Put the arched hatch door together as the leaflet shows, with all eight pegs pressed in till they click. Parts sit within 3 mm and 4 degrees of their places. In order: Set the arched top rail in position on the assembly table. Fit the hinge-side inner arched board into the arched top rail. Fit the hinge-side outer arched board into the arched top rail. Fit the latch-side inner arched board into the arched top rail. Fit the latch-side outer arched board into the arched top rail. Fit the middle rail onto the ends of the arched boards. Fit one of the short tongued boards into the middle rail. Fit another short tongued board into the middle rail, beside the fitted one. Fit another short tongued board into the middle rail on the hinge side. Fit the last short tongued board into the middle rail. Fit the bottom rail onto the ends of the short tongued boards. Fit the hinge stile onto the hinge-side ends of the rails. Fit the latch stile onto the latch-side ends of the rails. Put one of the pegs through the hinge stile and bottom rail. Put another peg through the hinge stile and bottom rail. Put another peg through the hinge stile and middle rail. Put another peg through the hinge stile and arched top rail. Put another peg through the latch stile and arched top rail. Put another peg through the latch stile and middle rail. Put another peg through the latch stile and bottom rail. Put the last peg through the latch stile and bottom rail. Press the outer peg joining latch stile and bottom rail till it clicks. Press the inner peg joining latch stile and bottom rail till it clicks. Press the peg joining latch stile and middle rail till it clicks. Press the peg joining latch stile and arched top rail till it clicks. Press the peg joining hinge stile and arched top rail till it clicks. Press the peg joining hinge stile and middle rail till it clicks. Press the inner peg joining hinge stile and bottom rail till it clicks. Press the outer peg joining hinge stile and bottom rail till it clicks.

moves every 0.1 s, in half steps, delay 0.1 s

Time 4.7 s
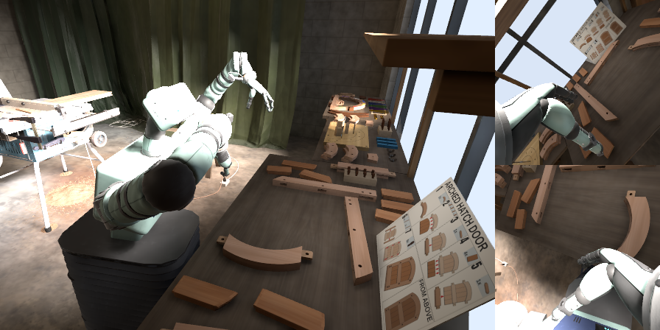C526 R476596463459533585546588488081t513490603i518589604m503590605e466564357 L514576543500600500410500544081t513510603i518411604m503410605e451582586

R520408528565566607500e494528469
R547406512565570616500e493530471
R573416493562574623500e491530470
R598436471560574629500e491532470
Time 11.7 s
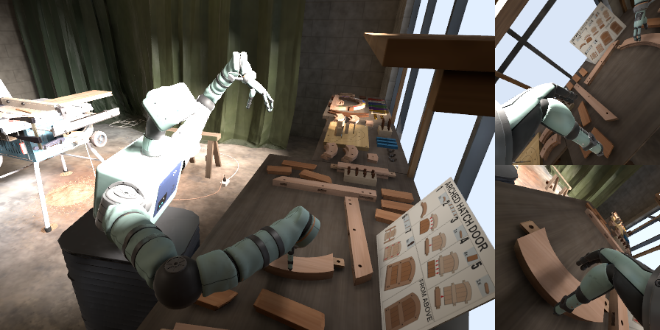C526 R535648404500600500522500598075t513495605i518583605m503583605e470607343 L514576543500600500410500544081t513510603i518411604m503410605e451582586

R498540499t500503499i500495500m500495500
R496520498t500503499i500494500m500495500
Rt500504500m500495500
R498498499t500506500i500495500m500495500
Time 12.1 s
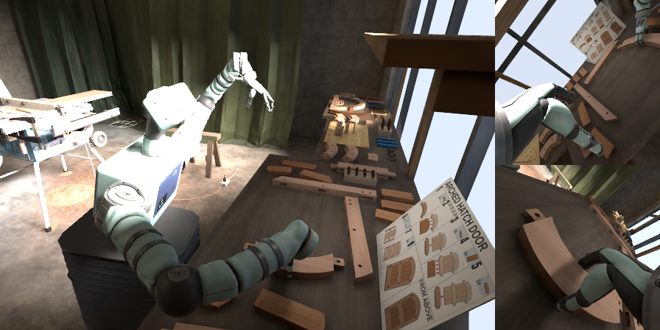C526 R535657404500600500522500598063t513500604i518575605m504576605e470612343 L514576543500600500410500544081t513510603i518411604m503410605e451582586

Rt500506500i500499500m500495500
Rt500505500m500495500
Rt500501500i500498500m500499500
Rt500512500i500491500m500497500
Rt501524498i500483499m500493499
Rt502532495i499479497m500490498
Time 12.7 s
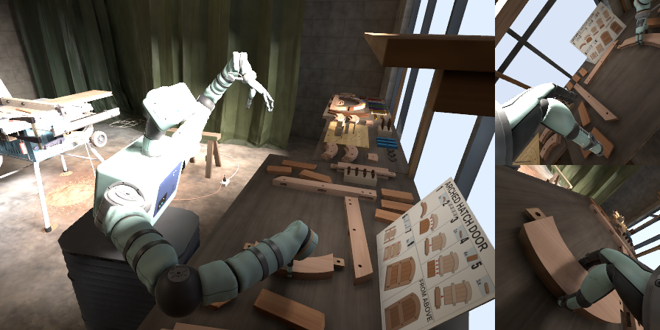C526 R535657404500600500522500598054t513505605i518571605m504571605e470612343 L514576543500600500410500544081t513510603i518411604m503410605e451582586

Rm500490498
Rt502532494i499479497m500489498
Ri500480497
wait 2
R496482498
R496464498
R493446495
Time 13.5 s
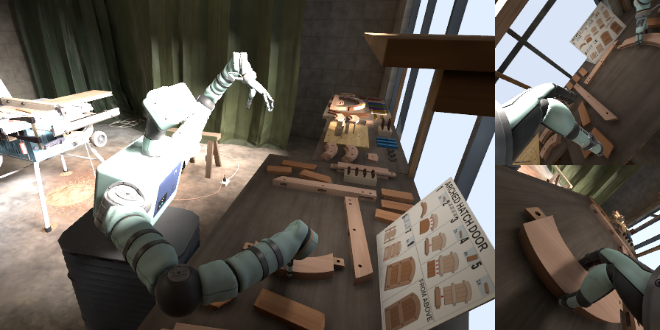C526 R535656404500600500522500598052t513506605i518570605m504571605e470611343 L514576543500600500410500544081t513510603i518411604m503410605e451582586

R488438488502500501500
R482454486
R483478484
R490492489
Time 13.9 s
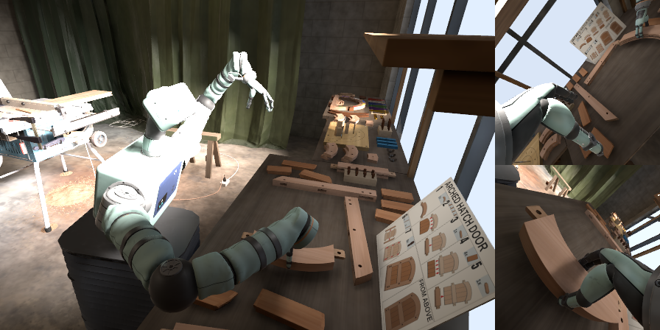C526 R532646402500600500522500598052t513506605i518570605m504571605e467606341 L514576543500600500410500544081t513510603i518411604m503410605e451582586

hold
hold
hold
hold
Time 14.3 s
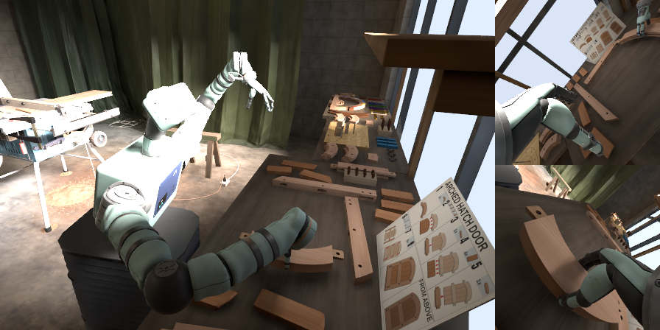C526 R532645401500600500522500598052t513506605i518570605m504571605e467606340 L514576543500600500410500544081t513510603i518411604m503410605e451582586

R496508500
R495524502e502508501
R497538503
R497544501
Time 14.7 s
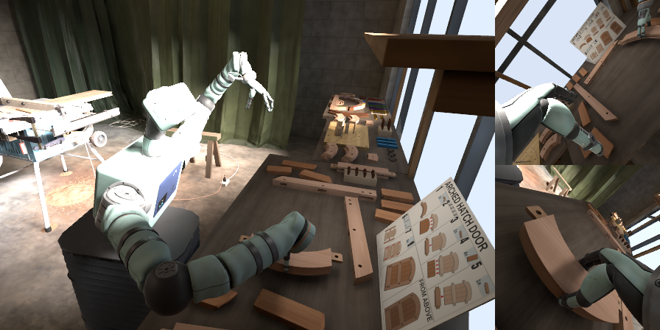C526 R532650401500600500522500598052t513506605i518570605m504571605e467607340 L514576543500600500410500544081t513510603i518411604m503410605e451582586

R498536499
R496520498
R496508498
R497502501t501525497i499485499m500492499
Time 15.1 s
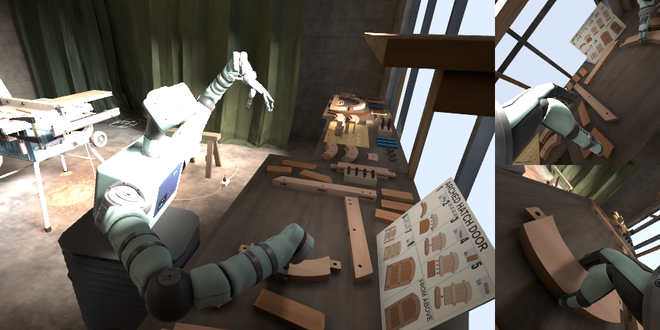C526 R532657401500600500522500598052t513506605i518570605m504571605e467611340 L514576542500600500410500544081t513510603i518411604m503410605e451582586

Rt500508500i500495500m500497500
Rt500499500i500501500m500501500
Rt500499500
Rt500499500i500501500m500503500
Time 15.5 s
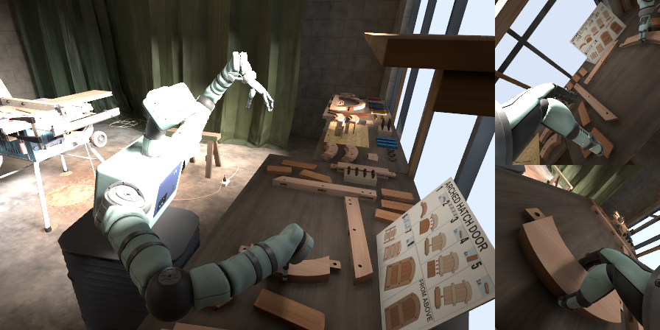C526 R532657401500600500522500598056t513504605i518572605m504571605e467611340 L514576543500600500410500544081t513510603i518411604m503410605e451582586

Rt500498500i500502500m500503500
Rt500495500i500506500m500506500
Rt500492500i500510500m500510500
Rt500494500i500508500m500508500
Rt500498500i500504500
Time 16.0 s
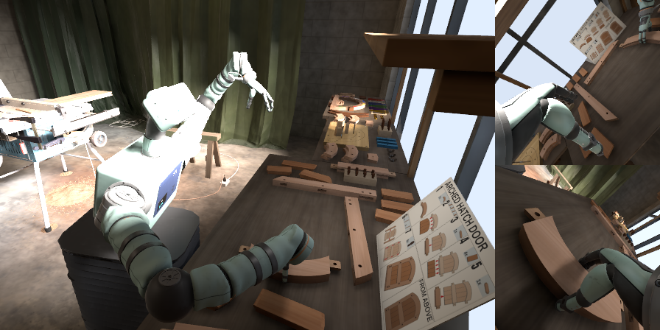C526 R532658401500600500522500598068t513498605i518579606m504578605e467611340 L514576543500600500410500544081t513510603i518411604m503410605e451582586

hold
hold
R498474499
R498450495500502500500t500499500m500501500
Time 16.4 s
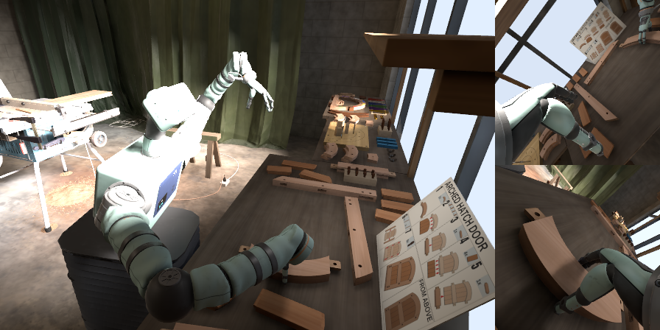C526 R532656401500600501522500598074t513496605i518583605m504583605e467610340 L514576543500600500410500544081t513510603i518411604m503410605e451582586

R494440478498506499500i500501500
R491438455499510497500
R488456416501516498500
R484478386500522500500
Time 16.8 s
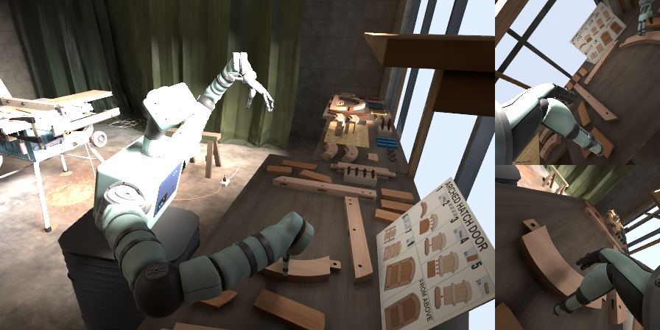C526 R530644391501600500530500595076t513495605i518584605m504583605e460604336 L514576543500600500410500544081t513510603i518411604m503410605e451582586

R484500382500524500500e444488469
R486514396500522500500e453490477
R491518435499514502500
R495516472499506502500
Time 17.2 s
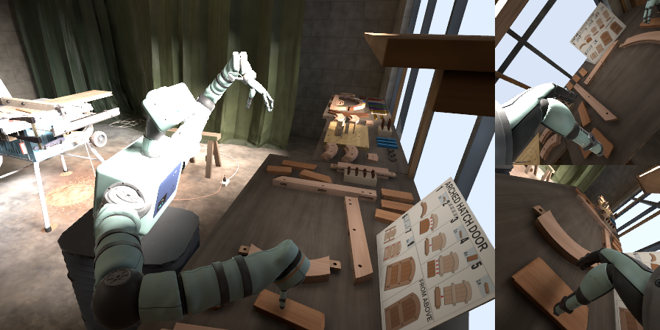C526 R528646370501600500543499590076t513495605i518584605m504583605e450602331 L514576542500600500410500544081t513510603i518411604m503410605e451582586

R497510492498502499500
R498502499
hold
hold
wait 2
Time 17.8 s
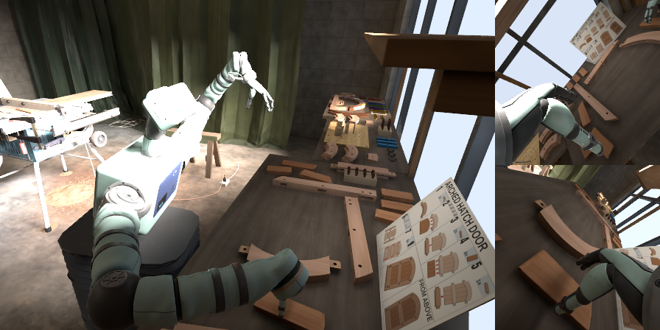C526 R528648369501600500545500589076t513495605i518584605m504583605e448603330 L514576542500600500410500544081t513510603i518411604m503410605e451582586

hold
R499498502
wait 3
R497510501
R497524501502500501500t500502500i500497500m500497500
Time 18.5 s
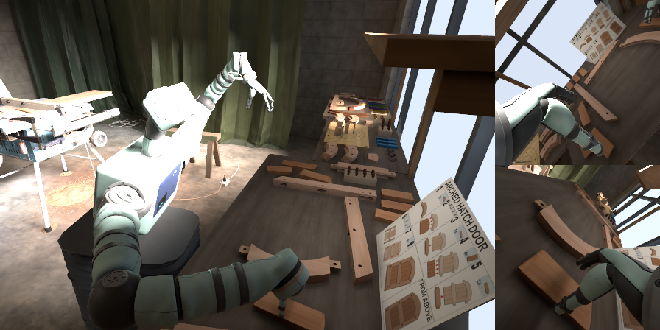C526 R528648369501600500545500589076t513495605i518584605m504583605e449603330 L514576542500600500410500544081t513510603i518411604m503410605e451582586

R499538502t500504500i500495500m500495500
R498546499t500504500m500495500
R498532499t500503500i500496500m500495500
R498512499t500503500i500496500m500495500
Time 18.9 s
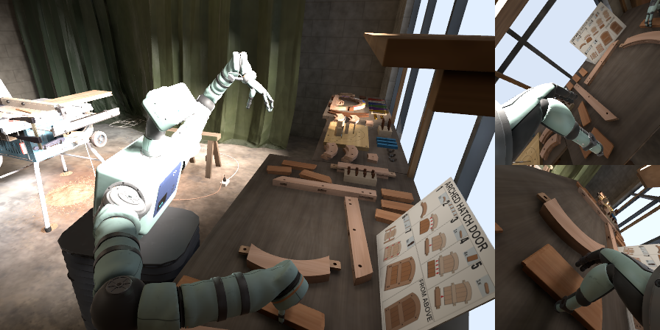C526 R528657369500600501545500590067t513499605i518579606m504579605e449607330 L514576542500600500410500544081t513510603i518411604m503410605e451582586

R497502501t500503500i500496500m500495500
Rt500503500i500496500m500495500
Rt500503500i500496500m500495500
Rt500503500i500496500m500495500
